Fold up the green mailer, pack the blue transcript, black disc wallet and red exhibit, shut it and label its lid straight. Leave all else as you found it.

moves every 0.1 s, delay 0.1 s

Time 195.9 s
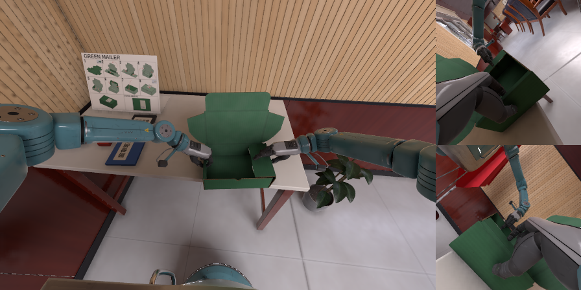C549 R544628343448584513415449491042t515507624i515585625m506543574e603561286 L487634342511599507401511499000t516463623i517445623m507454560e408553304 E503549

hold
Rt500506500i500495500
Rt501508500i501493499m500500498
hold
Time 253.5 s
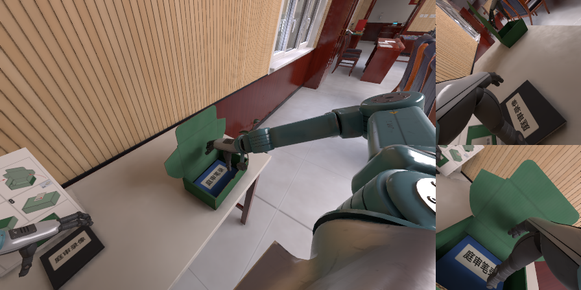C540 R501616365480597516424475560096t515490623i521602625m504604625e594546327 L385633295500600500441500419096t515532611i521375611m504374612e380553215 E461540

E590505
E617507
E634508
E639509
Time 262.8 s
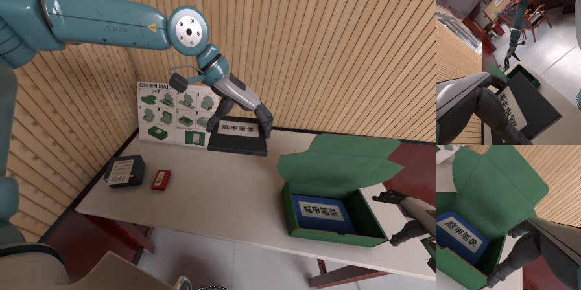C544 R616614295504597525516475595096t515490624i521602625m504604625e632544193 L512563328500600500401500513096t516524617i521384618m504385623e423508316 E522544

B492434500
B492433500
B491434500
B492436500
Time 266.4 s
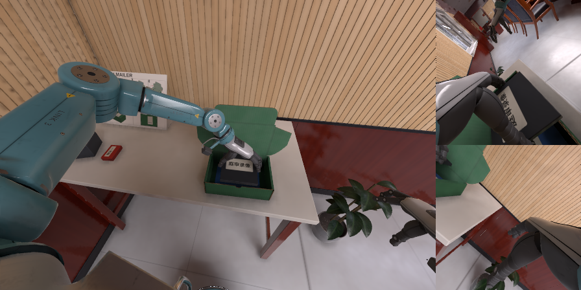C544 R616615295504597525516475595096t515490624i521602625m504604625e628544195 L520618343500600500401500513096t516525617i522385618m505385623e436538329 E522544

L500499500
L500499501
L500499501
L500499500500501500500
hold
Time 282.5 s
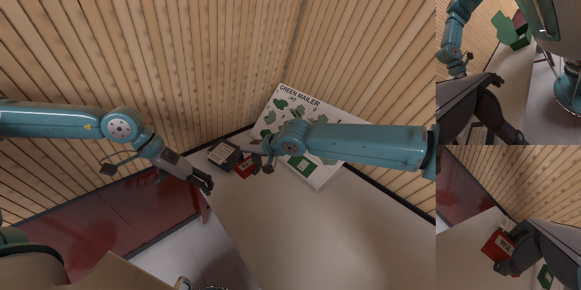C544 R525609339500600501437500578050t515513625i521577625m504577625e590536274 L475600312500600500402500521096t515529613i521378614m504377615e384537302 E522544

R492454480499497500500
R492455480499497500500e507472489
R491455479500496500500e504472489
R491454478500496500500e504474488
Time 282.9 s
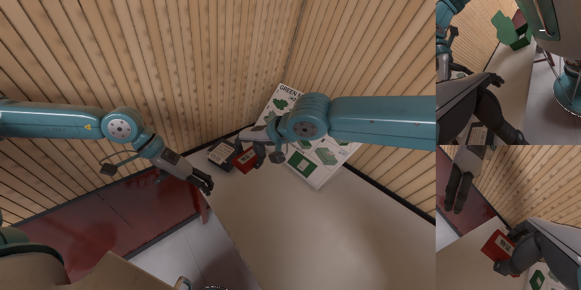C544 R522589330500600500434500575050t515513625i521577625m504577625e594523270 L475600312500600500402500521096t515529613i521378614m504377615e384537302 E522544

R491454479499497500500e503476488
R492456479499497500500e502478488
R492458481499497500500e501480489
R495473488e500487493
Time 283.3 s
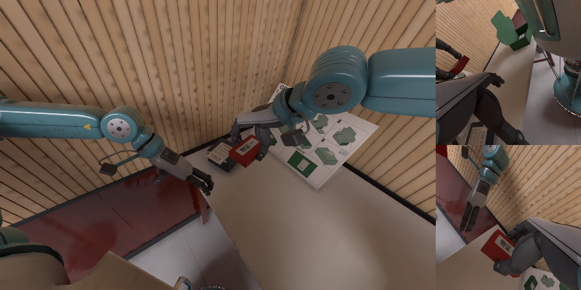C544 R517567320500600500430500571050t515513625i521577625m504577625e595510263 L475600312500600500402500521096t515529613i521378614m504377615e384537302 E522544

R498490496500499500500
hold
hold
B499499499
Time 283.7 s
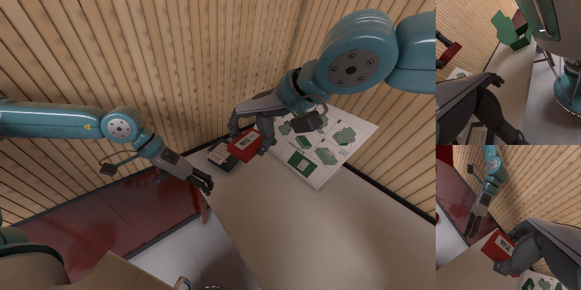C544 R516563318501600500429500570050t515513625i521577625m504577625e595509263 L475600312500600500402500521096t515529613i521378614m504377615e384537302 E522544

B496496493
B489489481
B482481467
B475474455
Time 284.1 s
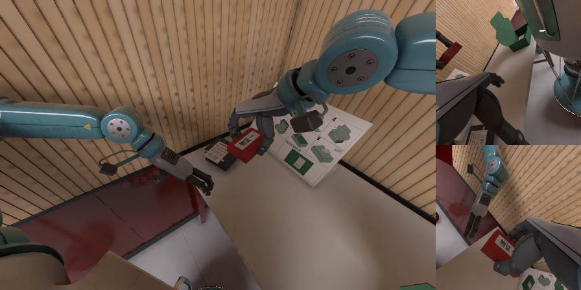C544 R517563318501600500429501570050t515513625i521577625m504577625e595509262 L475601312500600500402500521096t515529613i521378614m504377615e385537301 E522544

B468469445
B463465438
B460462432
B458460429
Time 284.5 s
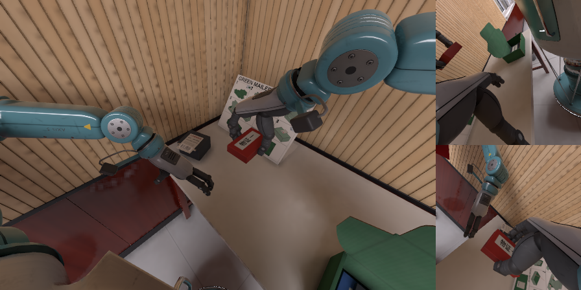C544 R517563318500600500429500570050t515513625i521577625m504577625e595509262 L475600312500600500402500521096t515529613i521378614m504377615e384537302 E522544

B458460428
B460462430
B463465435
B467468443
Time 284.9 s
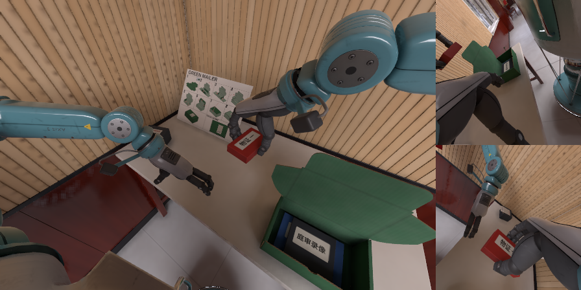C544 R516563318500600500429500570050t515513625i521577625m504577625e595509263 L474600312500600500402500521096t515529613i521378614m504377615e384537302 E522544

B473473453
B479480464
B487487476
B494494489
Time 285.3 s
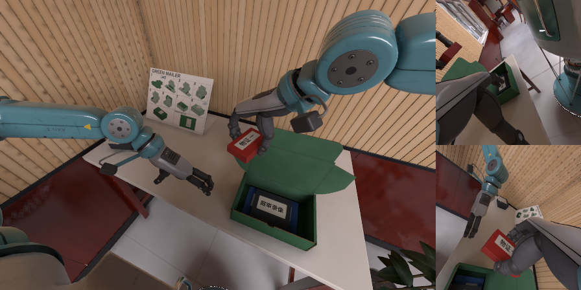C544 R516563318500600500429500570050t515513625i521577625m504577625e594509263 L474600312500600500402499521096t515529613i521378614m504377615e384537303 E522544

hold
hold
hold
hold
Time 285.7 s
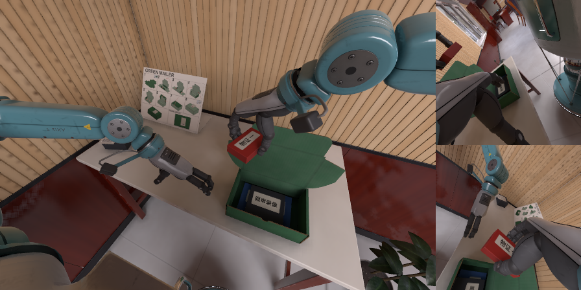C544 R516563318500600500429500570050t515513625i521577625m504577625e595509263 L475600312500600500402500521096t515529613i521378614m504377615e384537302 E522544

R506511499500507500500
R511523499500514500500
R513528498500517500500
R513528498500518500500
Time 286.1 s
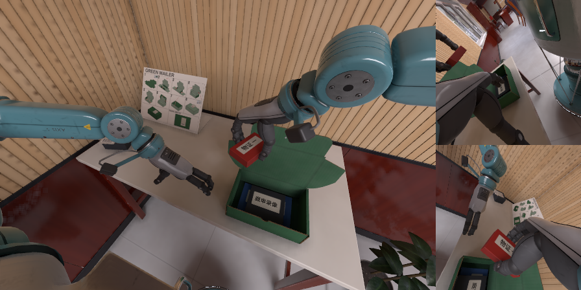C544 R520569318500600500439500579050t515513625i521577625m504577625e596509261 L475600312500600500402500521096t515529613i521378614m504377615e384537302 E522544

R512528499500518500500
R512528499500517500500
R513528498500517500500e499506504
R513527498500517500500
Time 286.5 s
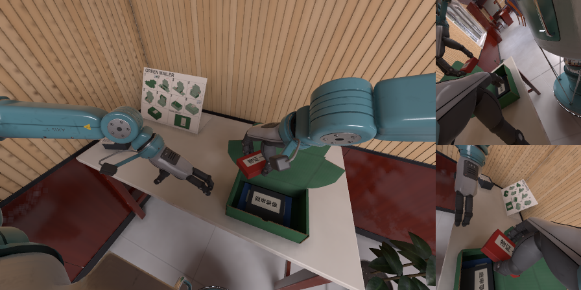C544 R524580317500600500459500591050t515513625i521577625m504577625e596510262 L475600312500600500402500521096t515529613i521378614m504377615e384537302 E522544

R513527499500518500500
R513528499500518500500
R513528499501517500500
R513527499501517500500
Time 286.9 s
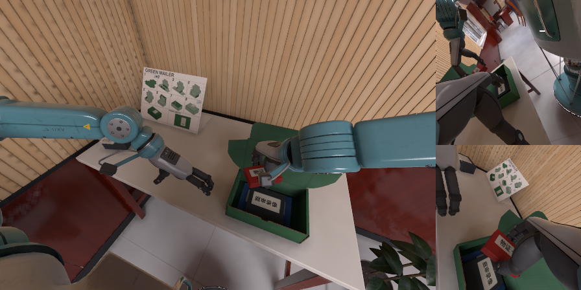C544 R530592316500600500484500599050t515513625i521577625m504577625e596515265 L475600312500600500402500521096t515529613i521378614m504377615e384537302 E522544

R513528498500517500500e497516509
R512528498500517500500
R513528499500518500500
R513528499500518500500
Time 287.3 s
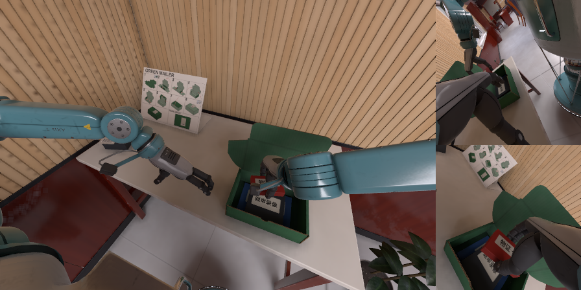C544 R536605316500600500510500600050t515513625i521577625m504577625e595523269 L475600312500600500402500521096t515529613i521378614m504377615e384537302 E522544

R513527498500517499500
R512525498500516499500e494518507
R507516499500510500500e496510504
hold
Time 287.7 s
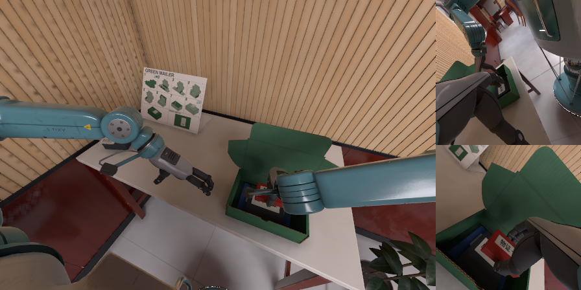C544 R541616315500600500535500594050t515513625i521577625m504577625e593533272 L475600312500600500402500521096t515529613i521378614m504377615e384537302 E522544

hold
hold
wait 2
R499500501
hold
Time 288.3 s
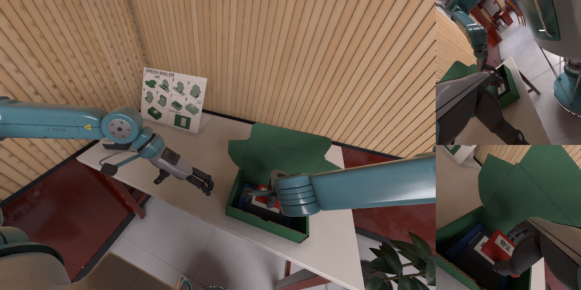C544 R542618315500600500538500593050t515513625i521577625m504577625e593534272 L475601312500600500402500521096t515529613i521378614m504377615e384537302 E522544

hold
hold
R501507504
R502515508
R502519507
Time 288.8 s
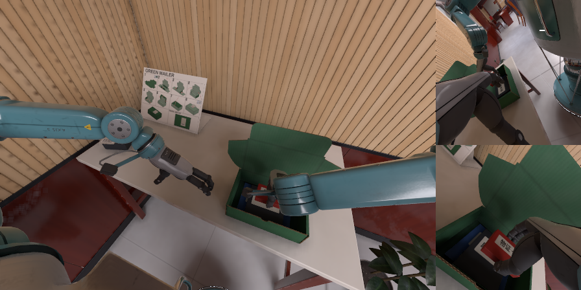C544 R542619316500600500538500593050t515513625i521577625m504577625e593535273 L475601312500600500402500521096t515529613i521378614m504377615e384537302 E522544

R501520504e500519501
R501519502e503523499
R501517501
R500516500
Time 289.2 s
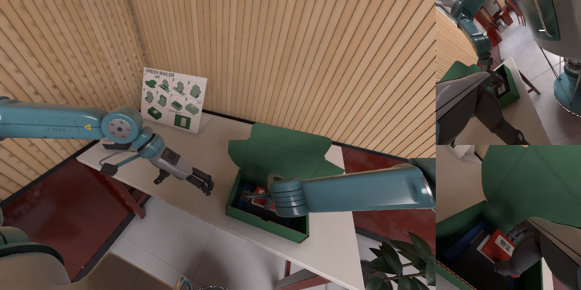C544 R542628318500600500538500593050t515513625i521577625m504577625e593544273 L475600312500600500402500521096t515529613i521378614m504377615e384537302 E522544

R499515500
R500513499
R500510500
R500508500
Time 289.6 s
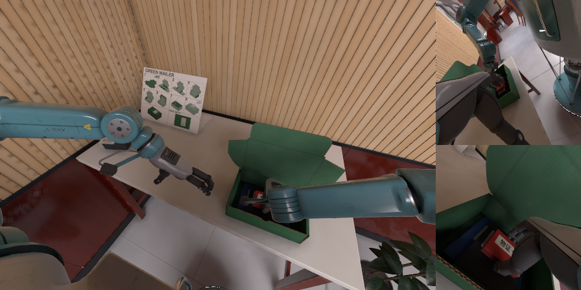C544 R542635318500600500538500593050t515513625i521577625m504577625e592549273 L475600312500600500402500521096t515529613i521378614m504377615e384537302 E522544

R500507500e501509498
Re502508498
hold
hold
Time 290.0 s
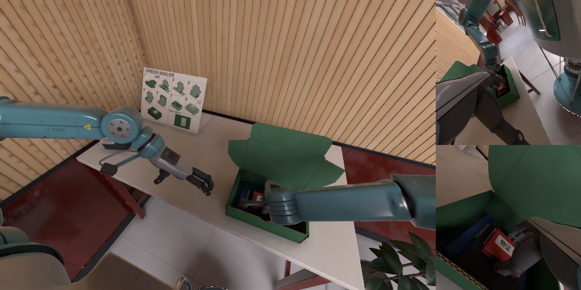C544 R542636319500600500538500593050t515513625i521577625m504577625e592551273 L475600312500600500402500521096t515529613i521378614m504377615e384537302 E522544

hold
R500500500t500521497i501487498
hold
hold
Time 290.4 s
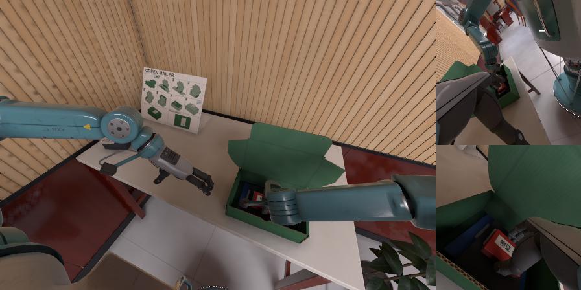C544 R542636318500600500538500593050t515512624i521577625m504577625e592551273 L475600312500600500402500521096t515529613i521378614m504377615e384537302 E522544

hold
Rt501518497i499489498m500493498
Rt500508499i500495499m500497499
Rt500499500i500501500m500501500
Rt500499500
Rt500499500i500502500m500502500
Rt500499500i500503500m500502500
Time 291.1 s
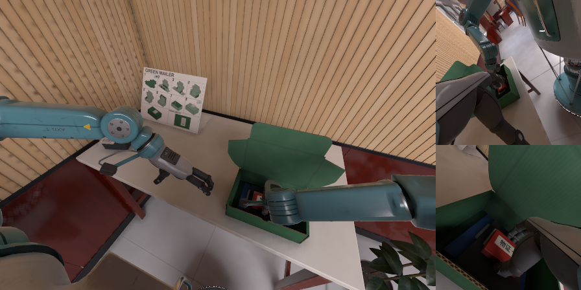C544 R542636318500600500538500593054t514510624i522579625m504579625e592551273 L475600312500600500402500521096t515529613i521378614m504377615e384537302 E522544

Rt500496500i500505500m500505500
Rt501496500i500508500m500506500
Rt501498500i499506500
Rt501501500i499502500
hold
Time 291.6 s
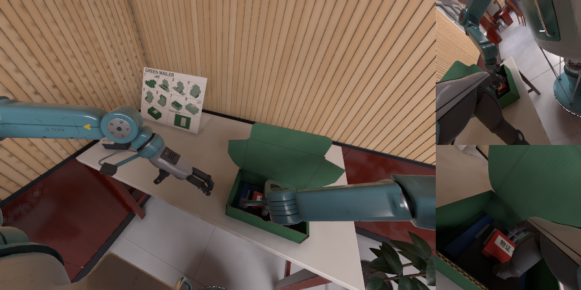C544 R542636318500600500538500593064t514507624i522586625m504585625e592551273 L475600312500600500402500521096t515529613i521378614m504377615e384537302 E522544

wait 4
R501500499
hold
hold
hold
R500481500 L482493507500497500500
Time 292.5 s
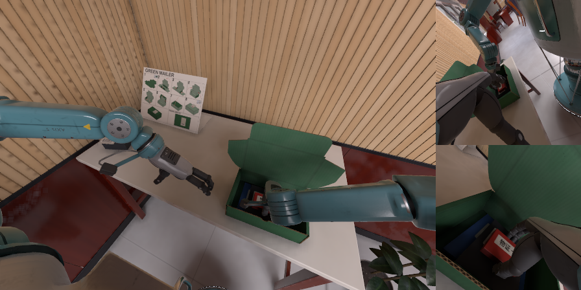C544 R542636318500600500538500593063t515508624i521585625m504586625e592551273 L475600312500600500402500521096t515529613i521378614m504377615e384537302 E522544

R499462500 L463486514500493500500
R497453498e506468498 L456482516500492500500
R498457497e505469497 L456483516500492500500
R500473499e502481498 L457483517499492501500
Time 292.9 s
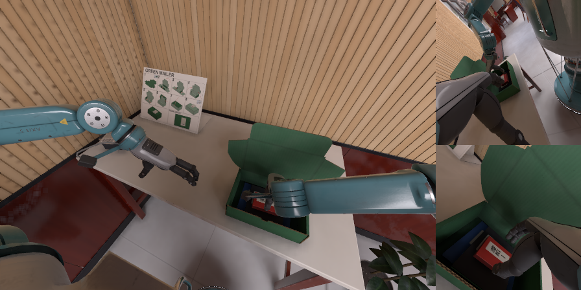C544 R542621318500600501537499593062t515508624i521585625m504586625e595539272 L460594318500600500401500512096t515529613i521378614m504377615e374544286 E522544

L460484515499493501500
L475490509
R500500500 L491496504
L499499501500499501500
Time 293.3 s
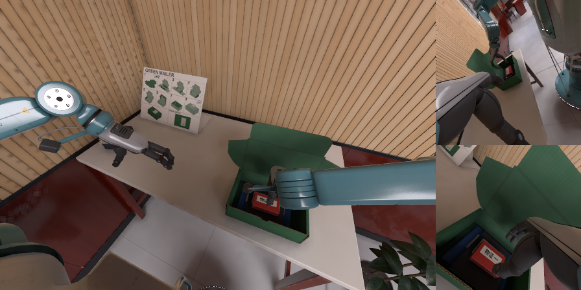C544 R542616317500600500538500593062t515508624i521585625m504586625e596538271 L447589323501600500400501504096t515529613i521378614m504377615e371547279 E522544

hold
L500500500500500500500
hold
hold
hold
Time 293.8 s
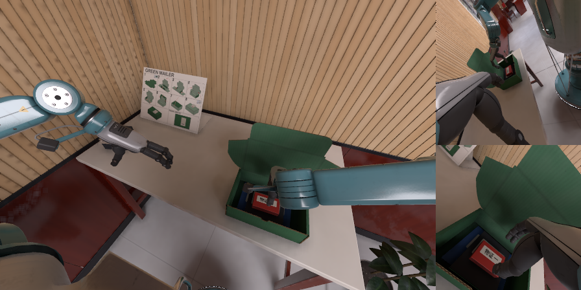C544 R542616317500600500538500593062t515508624i521585625m504586625e595538271 L447589323500600500400500504096t515529613i521378614m504377615e371547279 E522544

L501500500500500499500
L504499499500501498500
L507497497500503495500
L511494496500504492500
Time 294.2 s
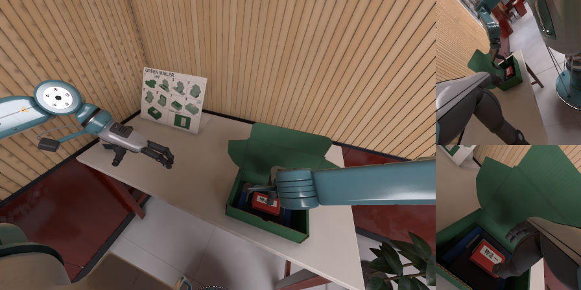C544 R542616317500600500538500593062t515508624i521585625m504586625e595538271 L448589323502600500400502505096t515529613i521378614m504377615e371547279 E522544

L515492495500505489500
L519490495500506487500
L521487495501506484500
L523483496501505481500
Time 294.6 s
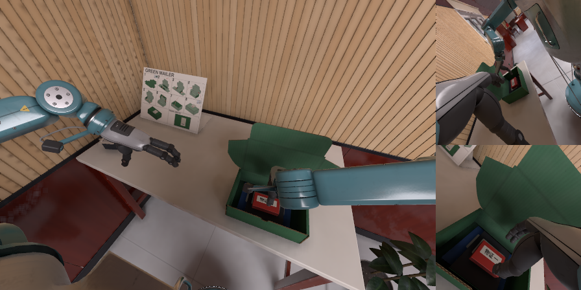C544 R542616317500600500538500593062t515508624i521585625m504586625e595538271 L456585320519598499403519513096t515529613i521378614m504377615e371547279 E522544

L523480497502503480500e499498499
L524477501502501478500e498495499
L523475505502499477500e500497501
L521473510503495477500e499498500
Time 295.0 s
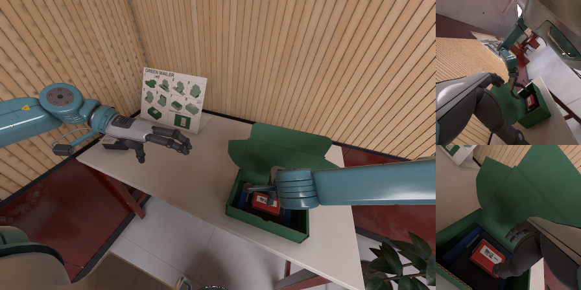C544 R542616317500600500538500593062t515508624i521585625m504586625e595538271 L467575320549587500414548517096t515529613i521378614m504377615e371546279 E522544

L518473516503491478500e499498499
L514474522503488479500e499498500
L509477529503484481500e500499501
L504482535503480485500e499499500
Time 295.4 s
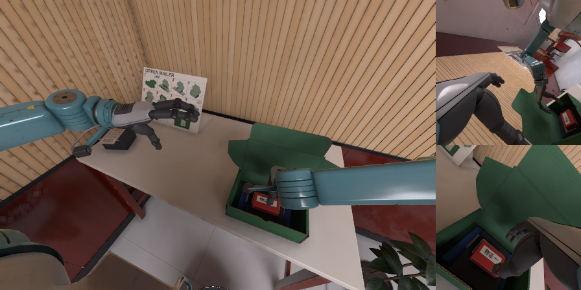C544 R542616317500600500538500593062t515508624i521585625m504586625e595538271 L476561330574565515433574506096t515529613i521378614m504377615e371545280 E522544

L498487539502477490500e499498500
L491494542502475495500e499497499
L485502543501474500500e499497500
L480510540499475505500e499498500
